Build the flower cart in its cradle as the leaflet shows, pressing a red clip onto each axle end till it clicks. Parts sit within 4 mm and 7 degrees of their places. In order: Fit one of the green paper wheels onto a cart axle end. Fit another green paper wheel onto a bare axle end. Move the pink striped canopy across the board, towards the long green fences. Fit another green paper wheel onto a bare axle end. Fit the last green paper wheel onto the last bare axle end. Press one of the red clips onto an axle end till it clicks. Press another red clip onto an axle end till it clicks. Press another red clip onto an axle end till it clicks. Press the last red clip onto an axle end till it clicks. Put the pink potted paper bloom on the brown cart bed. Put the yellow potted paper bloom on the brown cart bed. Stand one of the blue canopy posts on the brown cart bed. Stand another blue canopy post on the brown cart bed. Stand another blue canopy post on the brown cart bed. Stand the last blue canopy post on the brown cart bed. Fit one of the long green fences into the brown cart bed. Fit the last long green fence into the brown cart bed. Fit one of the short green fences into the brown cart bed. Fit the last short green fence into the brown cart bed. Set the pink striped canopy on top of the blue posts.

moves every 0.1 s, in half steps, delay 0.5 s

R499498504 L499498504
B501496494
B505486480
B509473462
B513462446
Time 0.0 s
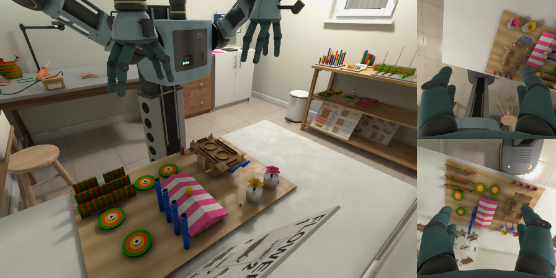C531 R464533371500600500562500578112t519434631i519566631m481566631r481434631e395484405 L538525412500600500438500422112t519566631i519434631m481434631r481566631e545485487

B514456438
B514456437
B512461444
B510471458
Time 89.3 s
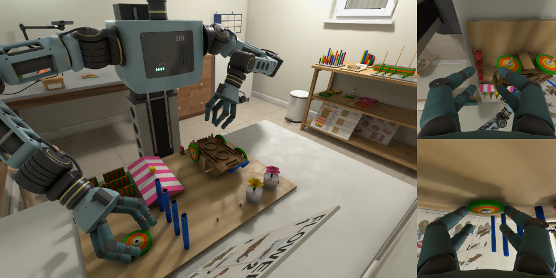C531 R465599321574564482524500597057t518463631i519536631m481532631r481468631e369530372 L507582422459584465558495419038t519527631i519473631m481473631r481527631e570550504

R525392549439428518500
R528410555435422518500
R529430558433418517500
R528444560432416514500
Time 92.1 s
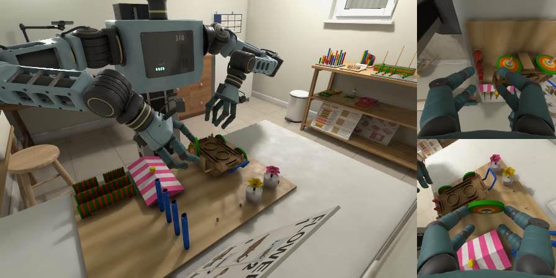C531 R488576362560576526524514404056t518464631i519536631m481529630r481470630e380527364 L507582422459584465558495419038t519527631i519473631m481473631r481527631e570550504

R498542503e507516499
R499524502
R499512502
hold
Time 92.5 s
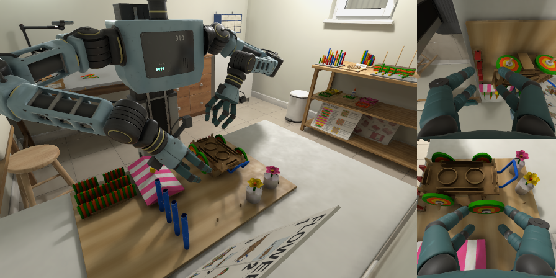C531 R492590363557576532555494417056t518464631i519536631m481529630r481470630e387532361 L507582422459584465558495419038t519527631i519473631m481473631r481527631e570550504

hold
hold
R501502505501500498500
R507504508501502498500
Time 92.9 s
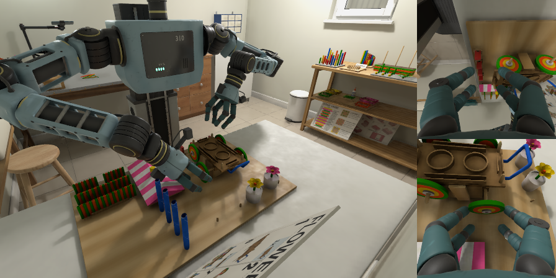C531 R492597364556576531557492418056t518464631i519536631m481529630r481470630e388535361 L507582422459584465558495419038t519527631i519473631m481473631r481527631e570550504

R513506514
R519502515
R523500520
R525500521
R519500515
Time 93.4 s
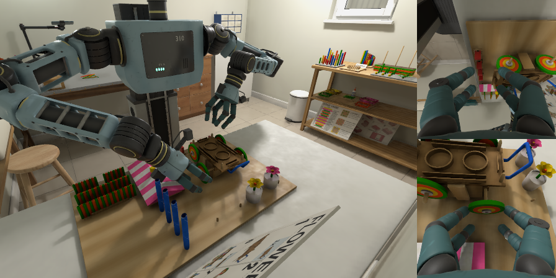C531 R492597364557576531557491418056t518464631i519536631m481529630r481470630e388535361 L507582422459584465558495419038t519527631i519473631m481473631r481527631e570550504

hold
hold
hold
R501500503
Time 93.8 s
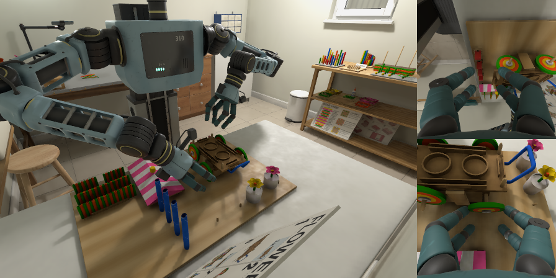C531 R495598366557576531556492418056t518464631i519536631m481529630r481470630e390536360 L507582422459584465558495419038t519527631i519473631m481473631r481527631e570550504

hold
Rt500503500i500495500
Rt500501500i500498500
Rt500499500i500501500m500501500r500499500
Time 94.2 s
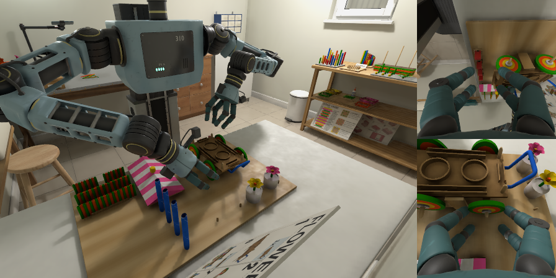C531 R497598367557576531556491418056t518464631i519536631m481529630r481470630e392536360 L507582422459584465558495419038t519527631i519473631m481473631r481527631e570550504

Rt500497500i500503500m500504500r500496500
Rt500495500i500505500m500506500r500494500
Rt500494500i500505500m500510500r500490500
Rt500498500i500502500m500508501r500492501
Rm500506501
Ri500499500
R494498499
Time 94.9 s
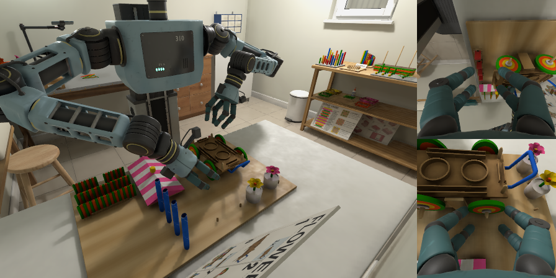C531 R497598367557576531556491418059t518463631i519538631m481530630r481470630e392536360 L507582422459584465558495419038t519527631i519473631m481473631r481527631e570550504

R490500494
R486500492
R486500492
hold
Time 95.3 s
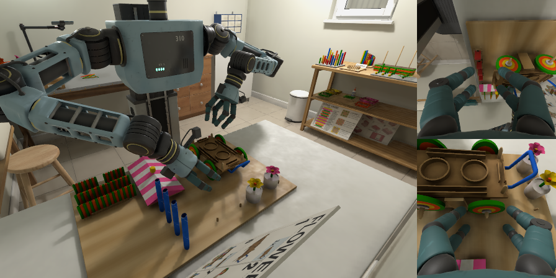C531 R497598367557576531556491418066t518459631i519541631m481539631r481460631e392536360 L507582422459584465558495419038t519527631i519473631m481473631r481527631e570550504

hold
hold
hold
Rt500506500i500495500m500495500r500505500
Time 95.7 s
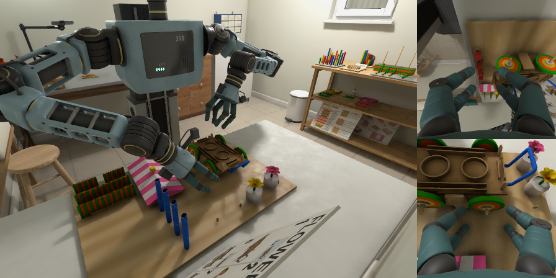C531 R496598366557576531556491418065t518459631i519541631m481540631r481460631e391536360 L507582422459584465558495419038t519527631i519473631m481473631r481527631e570550504

hold
Ri500495500m500495500r500505500
Rt500505500i500495500m500495500r500505500
Rt500504500i500495500m500495500r500505500
Rt500501500i500498500m500498500r500502500
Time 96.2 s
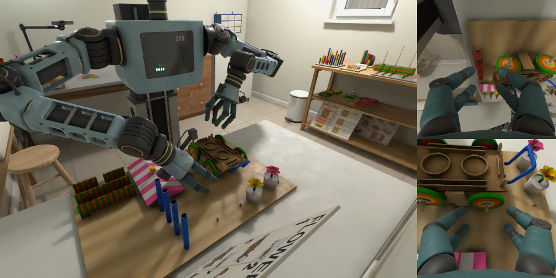C531 R495598366557576531556492418065t518459631i519541631m481540631r481460631e390536360 L507582422459584465558495419038t519527631i519473631m481473631r481527631e570550504

Rt500505500i500492499m500492499r500508499
Rt500502500i500497500m500497500r500503500
Rt500507499i500491498m500490498r500510498
R502498504t500499500i500501500m500502500r500498500
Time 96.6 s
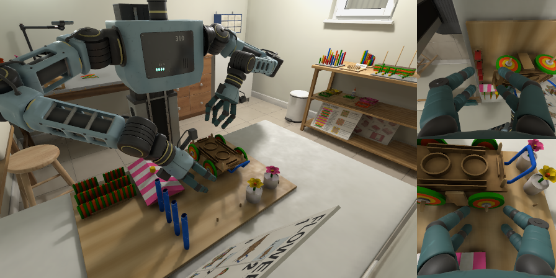C531 R495598366557576531556491418054t518465631i519536631m481535631r481465631e390536360 L507582422459584465558495419038t519527631i519473631m481473631r481527631e570550504

R508498507
R510498510i500504501m500505501
R512500511
R508500509
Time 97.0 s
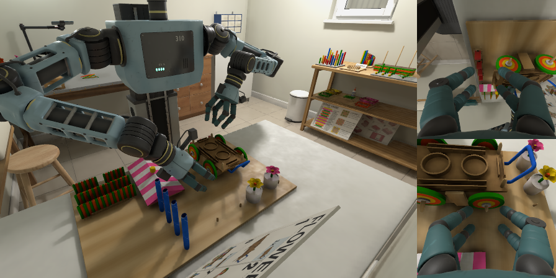C531 R495598366557576531556491418043t518470631i519530631m481529631r481471631e390536360 L507582422459584465558495419038t519527631i519473631m481473631r481527631e570550504

hold
hold
hold
R501498503
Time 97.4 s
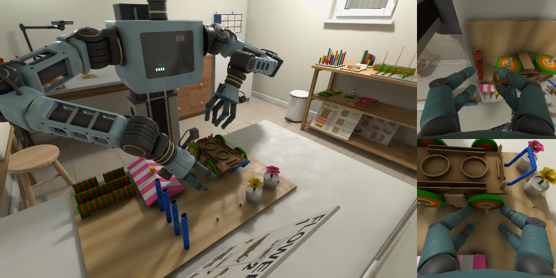C531 R496598367557576531556491418045t518469631i519530631m481530631r481470631e391536360 L507582422459584465558495419038t519527631i519473631m481473631r481527631e570550504

R502498504
hold
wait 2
R490500494
R481500489
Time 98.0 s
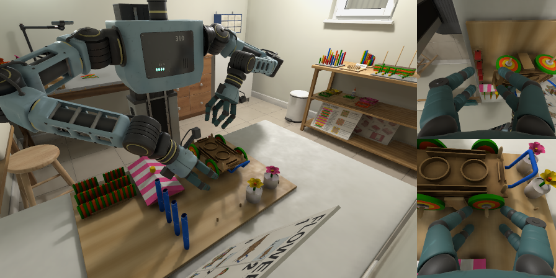C531 R497598367557576531556491418046t518469631i519531631m481531631r481469631e392537360 L507582422459584465558495419038t519527631i519473631m481473631r481527631e570550504

R479500488
hold
hold
hold
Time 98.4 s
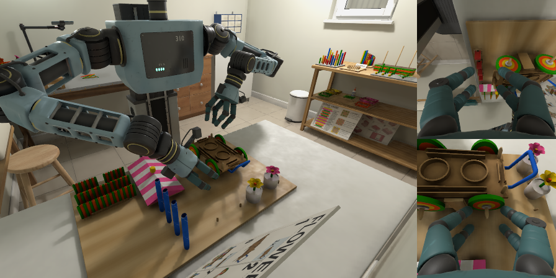C531 R497598367557576531556491418046t518469631i519531631m481531631r481469631e392537360 L507582422459584465558495419038t519527631i519473631m481473631r481527631e570550504

hold
R499498502
R499490502e503490499 L499492502e501490498
R499478502e503478499 L499480502e501478498
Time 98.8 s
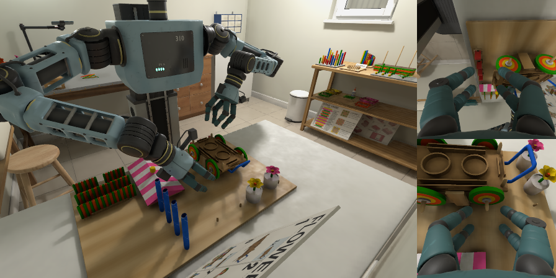C531 R495598366557576531556491418046t518469631i519531631m481531631r481469631e390536360 L507582422459584465558495419038t519527631i519473631m481473631r481527631e570550504

R499462502e503464499 L499464502e501462498
R499448502e500452500 L499448502e500452496
R499436502e500444500 L499436502e501444494
R499434502e500442500 L499434502e501444494
R499440502e500446500 L499440502e500446496
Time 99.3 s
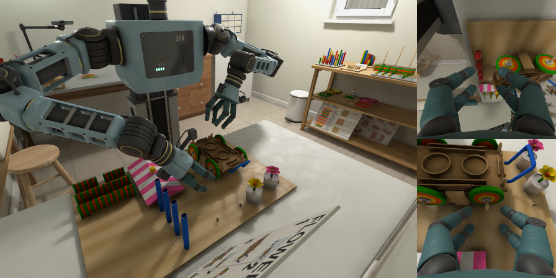C531 R495598366557576531556492418046t518469631i519531631m481531631r481469631e390536361 L507582422459584465558495419038t519527631i519473631m481473631r481527631e570550504

R499446502e503450499 L499446502e499448497
R499448502e503450499 L499448502e499448497
R499448502e503450499 L499448502e498448499
R499446502e503446499 L499446502e498446499
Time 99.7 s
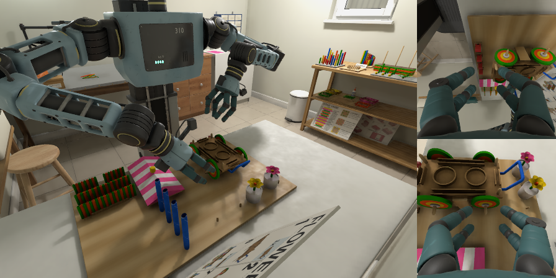C531 R495590366557576531556491418046t518469631i519531631m481531631r481469631e390530360 L507574422459584465558495419038t519527631i519473631m481473631r481527631e570543504

R499442502e503444499 L499442502e498444499
R499440502e503442499 L499440502e499442497
R499442502e503444499 L499442502e499444497
R499444502e503446499 L499444502e499444497
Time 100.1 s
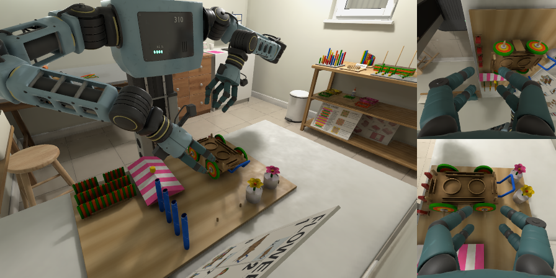C531 R495581366557576531556491418046t518469631i519531631m481531631r481469631e390521360 L507565422459584465558495419038t519527631i519473631m481473631r481527631e570535504

R499444502e503446499 L499446502e498446499
R499450502e503446499 L499450502e499446502
R499460502e504452500 L499462502e498452503
L498476503
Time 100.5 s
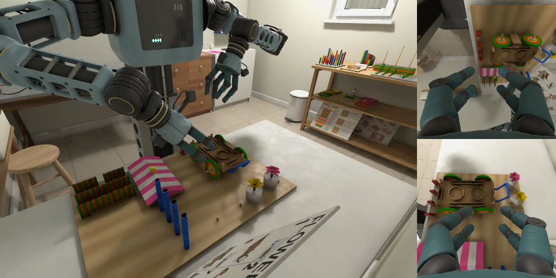C531 R495573366557576531556491418046t518469631i519531631m481531631r481469631e390513360 L507557422459584465558495419038t519527631i519473631m481473631r481527631e570526504

hold
hold
L499498502
hold
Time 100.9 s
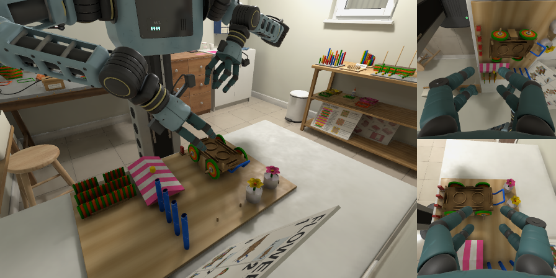C531 R495564366557576531556491418046t518469631i519531631m481531631r481469631e390504360 L507549422459584465558495419038t519527631i519473631m481473631r481527631e570518504

hold
R490506517514520508500t500507500i500493500m500493500r500507500 L496510502t500495500i500504500m500505500r500494500
R482514536530540517500t500512500i500488500m500488500r500512500 L494522503
R472524553546564529500i500488500m500488500r500512500 L491534504t500495500i500504500m500505500
R469528563555578533500t500502499i500495499m500495499r500505499 L491538504t500495500i500504500m500505500r500495499
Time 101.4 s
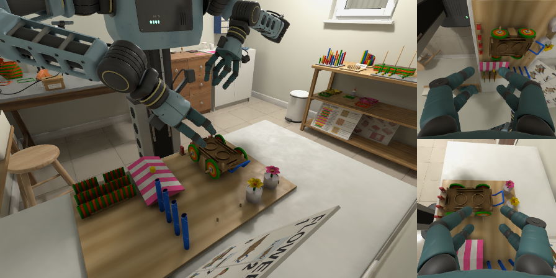C531 R495563366557576531556492418046t518469631i519531631m481531631r481469631e390500360 L507547422459584465558495419038t519527631i519473631m481473631r481527631e570514504

R466528568559586538500t500503500i500497500m500496500r500503500 L489544503i500504500m500504500
R468528569561588539500t500503500i500496499m500495499r500504499 L488552505i500504500r500497500
R470528573563590538500t500508498i500490497m500489497r500510497 L486558504501498498500i500501500r500498500
R474526570562592537500t500501500i500498500m500498500r500502500 L485562505t500495498i500506498m500507498r500493498
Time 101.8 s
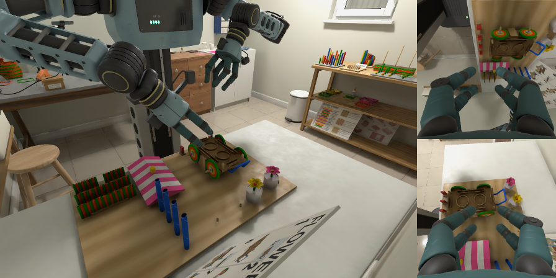C531 R494563367557576531550497413035t518475631i519526631m481526631r481474631e389500361 L506548422459584465558495419032t519523631i519475631m481476631r481524631e570514504

R476526569562592537500t500503499i500494498m500494498r500507498e496504502 L485564505t500499500i500502500m500501500r500499500
R477524568562592537500t500497502i500504502m500505502r500496502e498508503 L485566505t500501500r500501500
R480524567560592536500t500498501 L483566506
R481524565560594536500 L484566504
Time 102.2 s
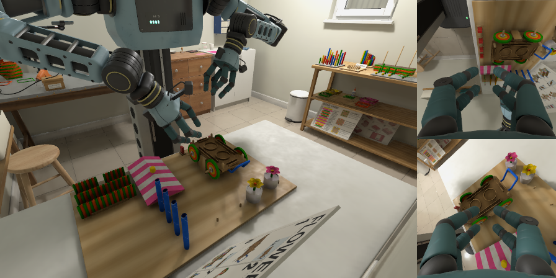C531 R488568378556578529501534406021t518482631i519518630m481518631r481481630e386500362 L505556422459584465558495419023t519519631i519480631m481481631r481519631e568517505

R483524562560594536500 L483564506
R484524560558596535500 L486562504
R486526557558596535500 L486560504
R487526555558596535500 L488558505
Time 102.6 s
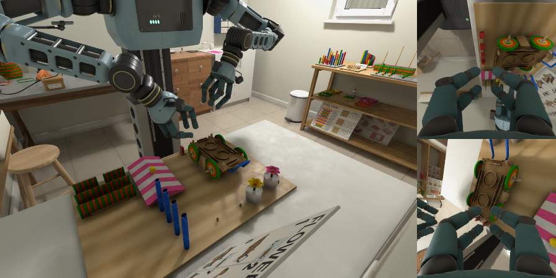C531 R485572387554579528457555428014t518484630i519514629m481513629r481486629e385501363 L503565422460585466559495419019t519517631i519482630m481483630r481516630e566521506

R487526550556596534500 L489556503
R487526548556596534500e504538514 L491550504
R486530545555596533500 L495544501
R486534540553594532500 L497536501
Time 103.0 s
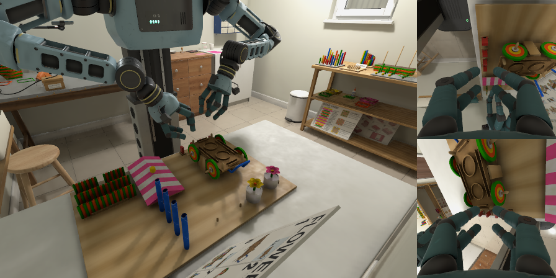C531 R482577398552581527419557485020t518482631i519518631m481518631r481482631e384505364 L500576423460585465559495419021t519519631i519482631m481482631r481518631e564525506

R489544531542576527500 L500530500
R495550518530554520500 L500524500
R498544508517532510500 L500518500
R500530504509516505500
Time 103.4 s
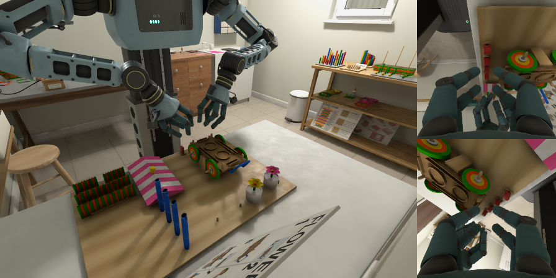C531 R480581405550583525418537542020t518482631i519518631m481518631r481482631e384511366 L499585423460585465559495419021t519519631i519482631m481482631r481518631e561528506

R499514502503508502500
hold
hold
hold
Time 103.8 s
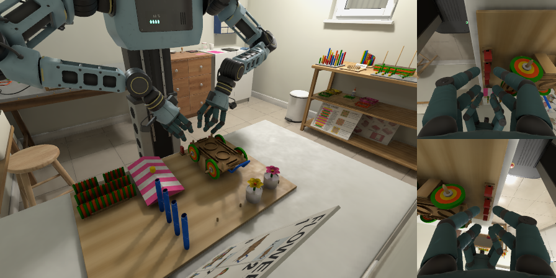C531 R479588409549584524438514577020t518482631i519518631m481518631r481482631e384517369 L499589423460585465559495419021t519519631i519482631m481482631r481518631e560530506

hold
hold
R500514500 L500514500
R502526497 L501526498
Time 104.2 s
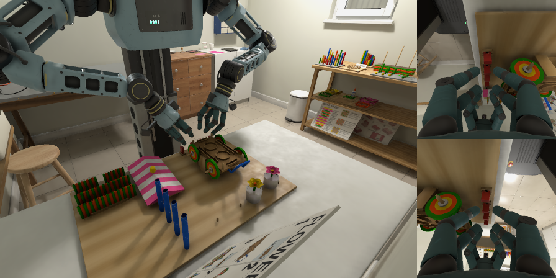C531 R479590409549584524442511580020t518482631i519518631m481518631r481482631e385520370 L499590423460585465559495419021t519519631i519482631m481482631r481518631e560530506

R502536497 L501534498
R502534497 L501532498
L500522500
R500512500 L500512500
R500504500499500502500
hold
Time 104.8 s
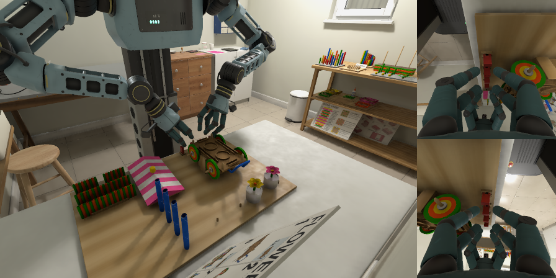C531 R479593409549584524442511581020t518482631i519518631m481518631r481482631e385520370 L499593422460585465559495419021t519519631i519482631m481482631r481518631e559531506

hold
R499498502500500500500
Rt500505500i500495500m500495500r500505500 Lt500496500i500504500m500504500r500496500
hold
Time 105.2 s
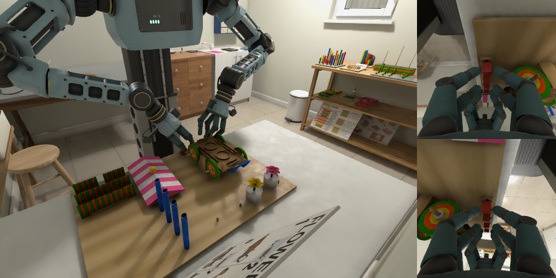C531 R480596408549584524442511581020t518482631i519518631m481518631r481482631e386522371 L499596422460585465559495419021t519519631i519482631m481482631r481518631e558532506

R499500502i500495500m500495500r500505500 Lt500496500m500504500
Rt500505500i500495500m500495500r500505500 Lt500496500i500504500m500504500r500496500
Rt500509496i500486494m500487494r500513494 Lt500496500i500504500m500504500r500496500
Rt500518491i500473485m500474485r500525486 Lt500501500i500499500r500496500
Rt500522487i500466478m500470480r500529480 Lt500495498i500507497m500506497r500494497
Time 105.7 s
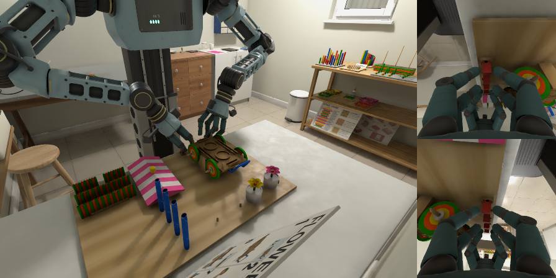C531 R480596408548584524442511581019t518483631i519517631m481518631r481482631e386522371 L499596422460585465559495419020t519518631i519482631m481483631r481518631e558532506

Rt500519489i500469480m500477485r500522485 Lt500486493i500522489m500519490r500481490
Rt500520490i500467480m500476485r500524485 Lt500477488i500533480m500530480r500471481
Rt500521489i500465477m500474483r500525483 Lt500476487i500535477m500528480r500472481
R500496500t500523488i500464476m500473481r500527482 L499498502i500535477m500527481
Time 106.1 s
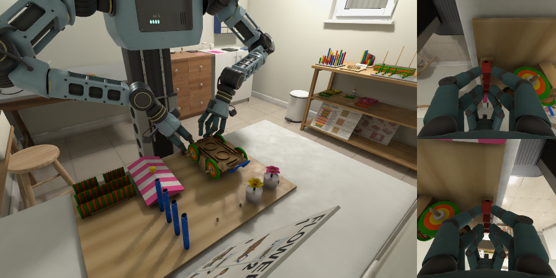C531 R480596408548584524442511581012t518486631i519514632m481512631r481488631e386522371 L499596422460585465559495419013t519514631i519485631m481487631r481514631e558532506

R500488500i500463475r500527481 L499488502
R499474502e498486492 L499474502e511488497
R497456505e494478490 L498456503
R494442503 L501442503
